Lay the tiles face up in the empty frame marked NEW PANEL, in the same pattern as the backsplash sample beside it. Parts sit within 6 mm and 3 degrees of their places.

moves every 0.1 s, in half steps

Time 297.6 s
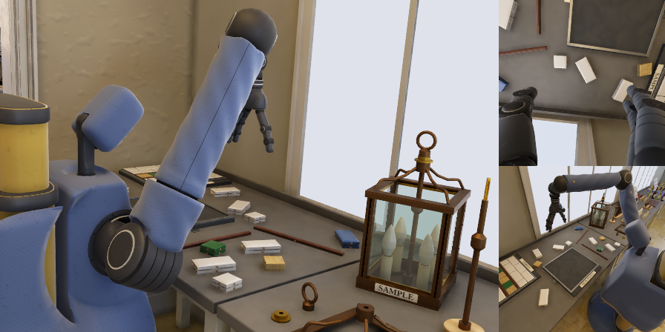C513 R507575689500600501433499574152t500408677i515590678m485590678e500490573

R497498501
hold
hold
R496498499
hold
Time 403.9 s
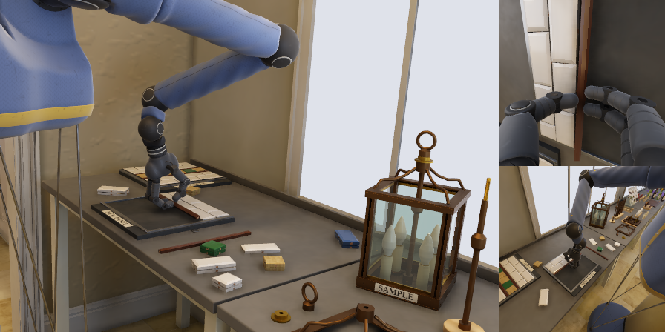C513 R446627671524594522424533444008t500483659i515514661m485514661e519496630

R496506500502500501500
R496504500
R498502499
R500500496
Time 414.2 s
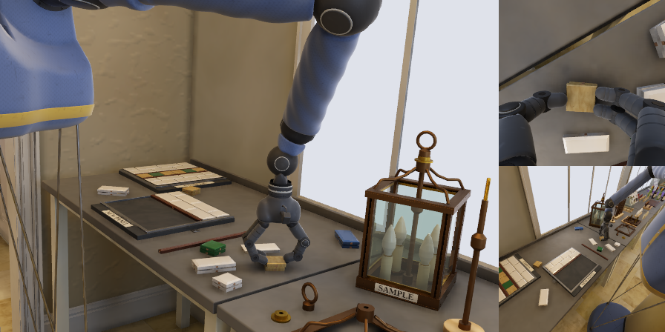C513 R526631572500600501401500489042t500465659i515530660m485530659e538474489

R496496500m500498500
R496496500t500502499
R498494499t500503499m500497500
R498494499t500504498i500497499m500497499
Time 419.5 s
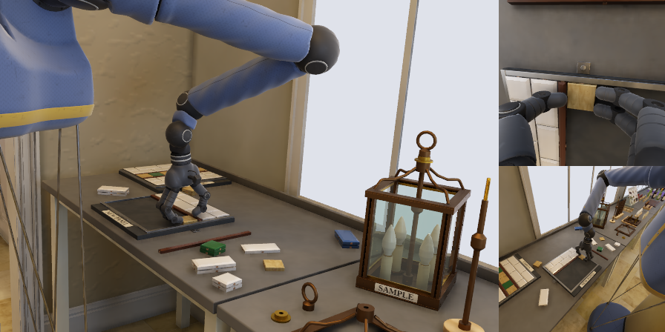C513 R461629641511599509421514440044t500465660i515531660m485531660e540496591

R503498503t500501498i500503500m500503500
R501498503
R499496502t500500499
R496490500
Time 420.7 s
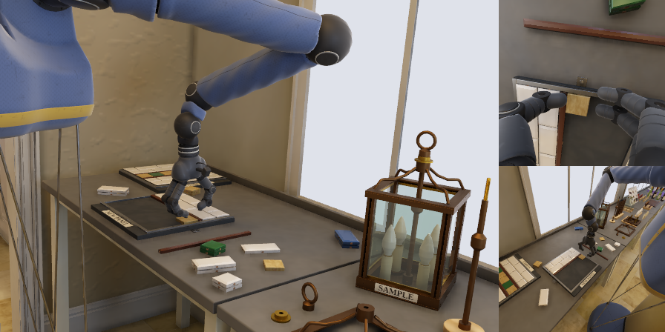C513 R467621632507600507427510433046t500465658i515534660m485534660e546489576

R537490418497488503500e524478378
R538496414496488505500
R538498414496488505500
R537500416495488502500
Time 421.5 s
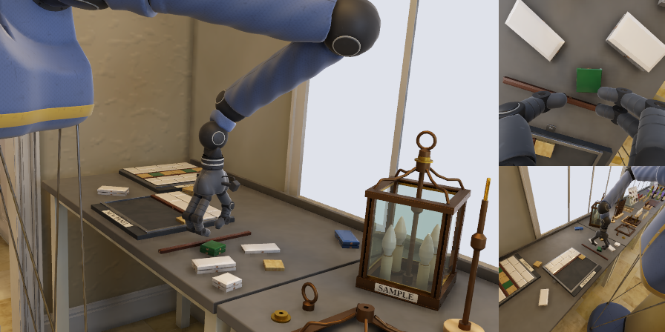C513 R483623597501600502440502420046t500465658i515534660m485534660e548483528

R511518472497494501500
R504514484497496501500
hold
hold
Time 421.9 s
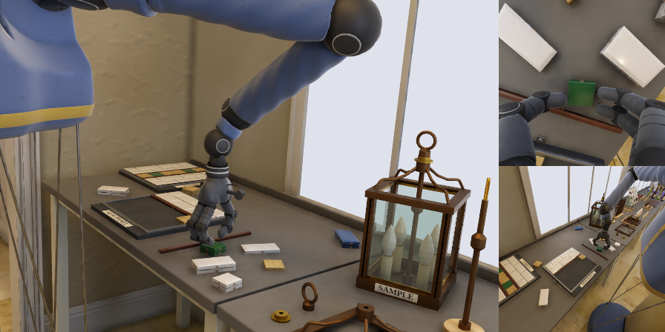C513 R485626593500600500442500418046t500465658i515534660m485534660e548483523

R498496499
hold
hold
hold
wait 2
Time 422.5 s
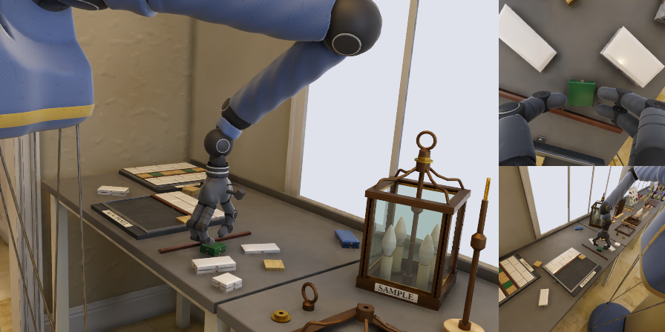C513 R485626592500600500442500418046t500465658i515534660m485534660e548483523

R497506501t500497504i500504505m500504505
R497512501
R497512501
R497510501
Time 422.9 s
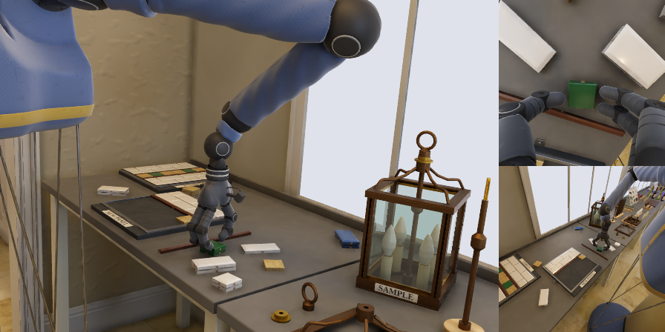C513 R485629593500600500442500418053t500462662i515538665m485538665e548484524

R496506500
R496502500
R496500499t500499500
Rt500499501
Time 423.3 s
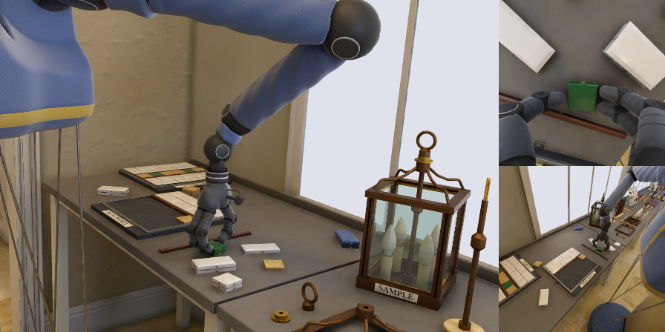C513 R485630593500600500442500418054t500462662i515538665m485538665e548485525

hold
hold
R498502499t500505495i500495495m500495495
R496506499
R496504499i500496496m500495496
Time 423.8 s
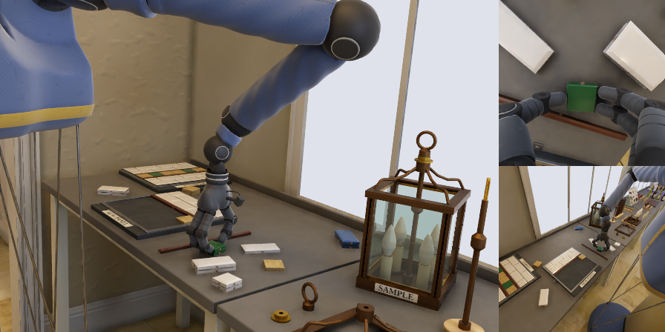C513 R485631593500600500442500418046t500465660i515534661m485534661e548486525

Ri500497499m500497499
Rt500496504i500494499m500495499
Rm500499500
Rt500500501i500499499
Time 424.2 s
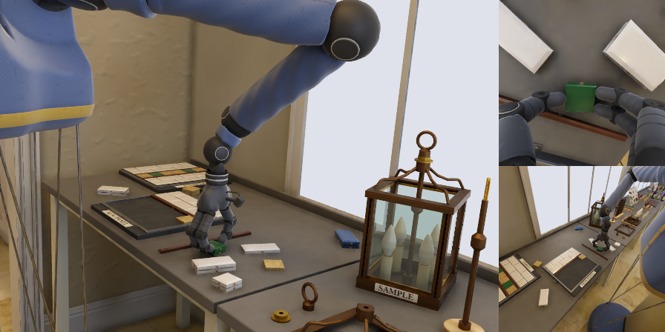C513 R485631593500600500442500418045t500462661i515530660m485530660e548486525

Rt500505498m500499499
hold
R498496499t500505496i500499500m500497499
Rt500503497
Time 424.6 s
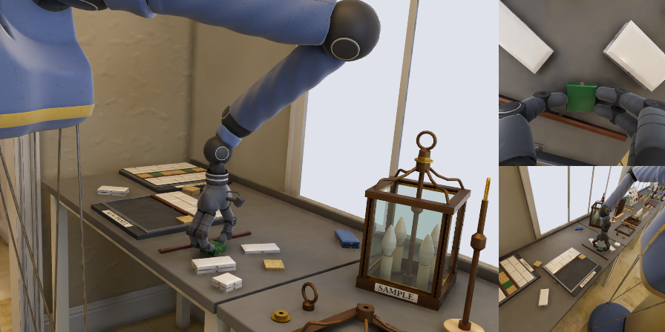C513 R485631593500600500442500418042t500466659i515531660m485531660e548486525

Ri500498500
R496496500t500504499i500496500m500496500
R497494501m500495500
Rt500505498i500496499m500495499
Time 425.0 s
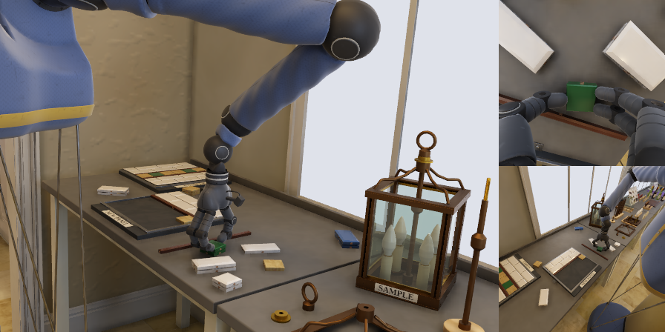C513 R485631593500600500442500418042t500466659i515530661m485530661e548486525

R498494499t500506498i500495499m500494499
R496490499t500507497m500494498
R496484500i500494499m500493498
R494476504501502498500
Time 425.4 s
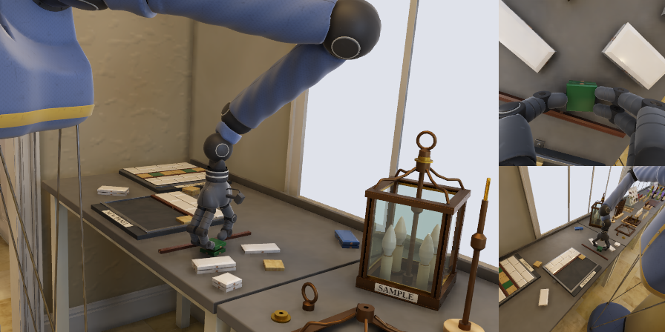C513 R485628593500600500442500418042t500466659i515530661m485530661e548485524

R492470510501504498500t500509497i500494498m500493497
R486466520503506499500
R477466536503508497500e507492533
R466472553504510495500e509498570
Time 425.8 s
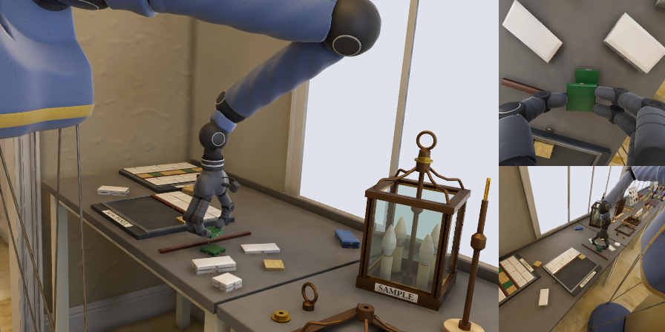C513 R482622599502600503438503422042t500466659i515530661m485530661e548483528

R460478568504510495500
R454486579503510497500
R449490585503510497500
R449494585501510496500e493516628
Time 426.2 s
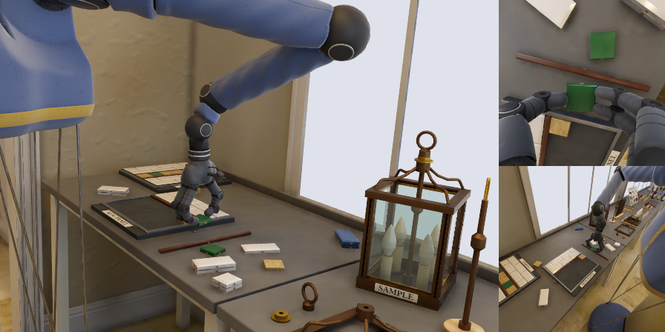C513 R472620616504600505432507427042t500466659i515530661m485530661e549486553

R449496585504510495500e485514627
R449496587504510495500e479512625
R449496585504510495500e474514616
R452500584504510495500e467514612
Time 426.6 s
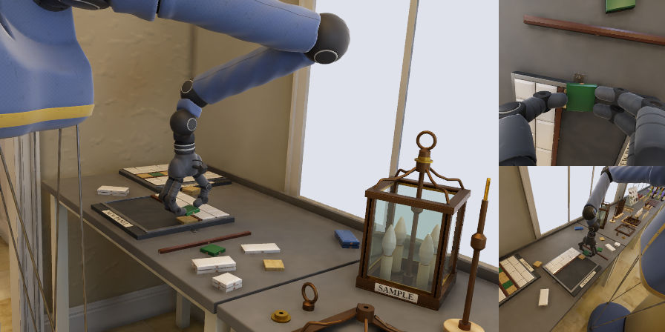C513 R462619636508599507427511433042t500466659i515530661m485530661e544489582

R453506581504510495500e465518600
R458512569504510495500e467520584
R465516555503510497500e468520565
R477516536503508497500
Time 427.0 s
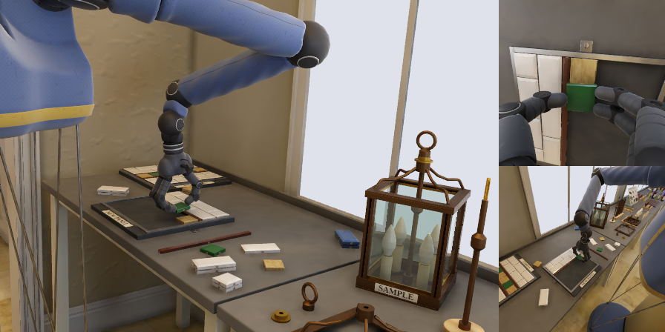C513 R454623650511599509422514439042t500466659i515530661m485530661e536493603

R486512520
R493506508
R495500502
hold
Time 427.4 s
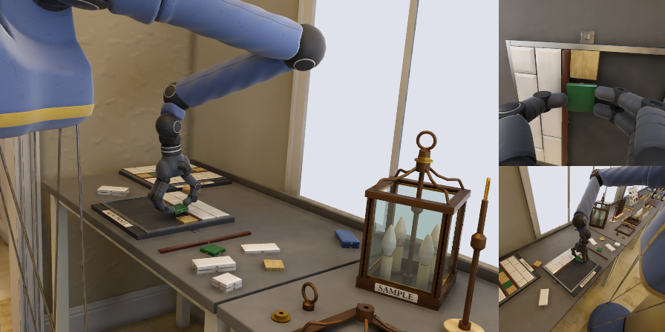C513 R453625652512599509422515439042t500466659i515530661m485530661e534495607

hold
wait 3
R496500499500502500500
R496502499499502502500
R496506499
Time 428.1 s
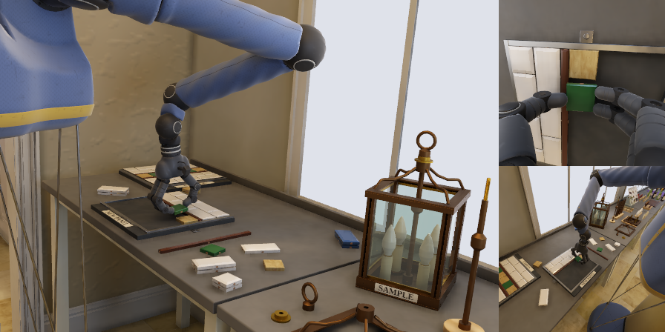C513 R453625652511599509421514440042t500466659i515530661m485530661e534496606

R497510497501500503500
R496510499
R498508499
R497506501
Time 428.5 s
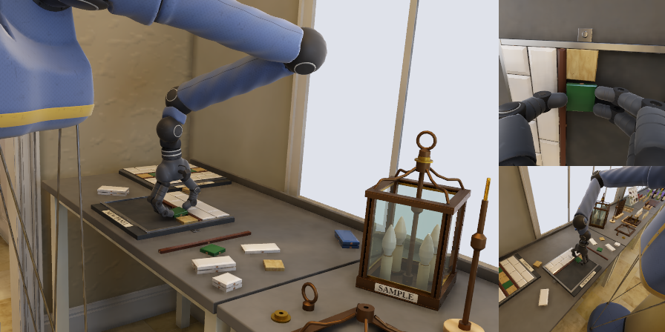C513 R453628652510599510421514440042t500466659i515530661m485530661e535498605

R496504499
R497500497
R500498496
hold
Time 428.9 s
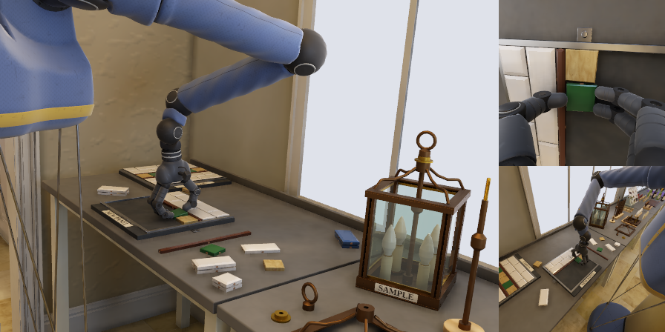C513 R453629651510599510421514440042t500466659i515530661m485530661e535498604

hold
hold
Rt500505498i500497499m500496499
Rt500501500i500499500m500499500
Rt500499502i500502500m500502500
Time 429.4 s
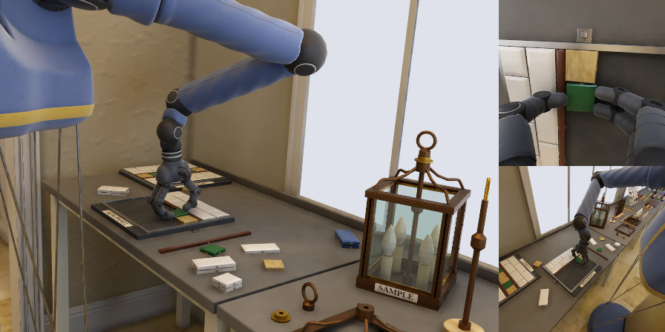C513 R453629651510599510421514440042t500466659i515530661m485530661e535498604

hold
Rt500498503i500504500m500504500
Rt500500498i500504499m500504499
R500498500
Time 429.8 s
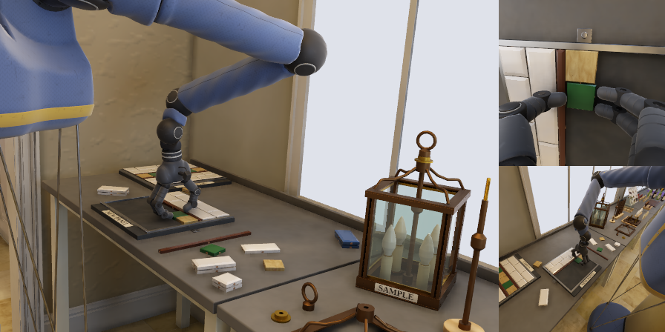C513 R453629651510599510421514440047t500465660i515534661m485534661e535498604

R503498503m500501499
R504498506
R503496503
R501496503
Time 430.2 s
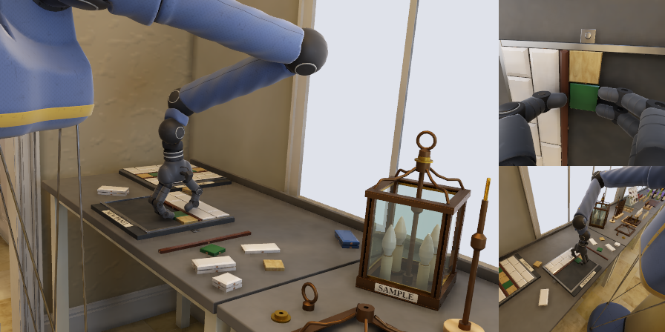C513 R454628652510599509421514440047t500465659i515535660m485534660e535498603

hold
R498492499
R496484499
R497480497500502500500i500499500
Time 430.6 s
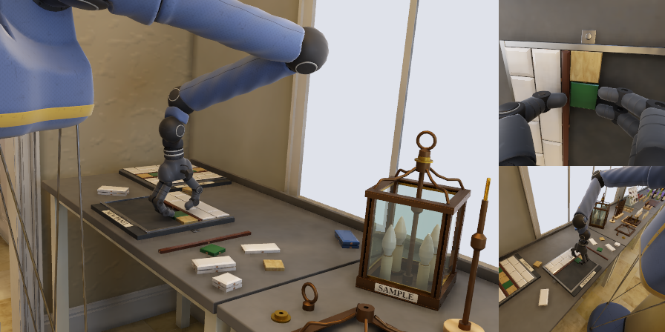C513 R454627652510599510421514440047t500465659i515535660m485534660e535497603

R501478492497504501500
R510476485497506501500
R521476474499510502500e519476462
R533478459499512502500
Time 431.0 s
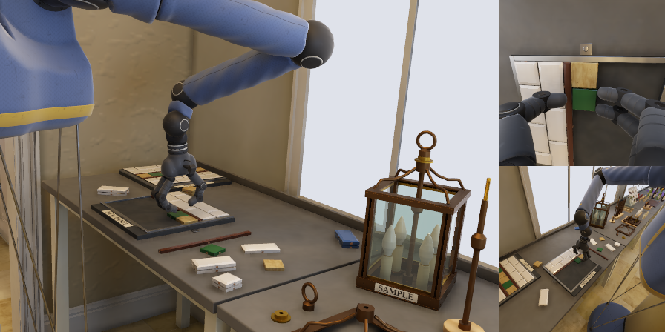C513 R458622648509599508417512445046t500465659i515534660m485534660e538493599

R548482444497514503500
R559488431497514503500
R564492424499514502500
R567494421497512501500e535478368
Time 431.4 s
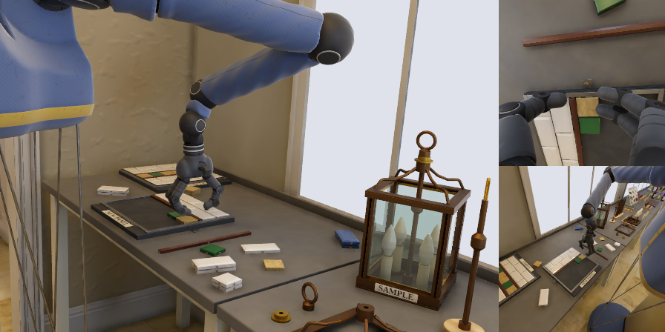C513 R471620632508600506412510454046t500465659i515534660m485534660e546489577

R567496421497512503500e527474365
R567498423497514503500e520478362
R566498420499514502500e510478358
R568496419499514502500
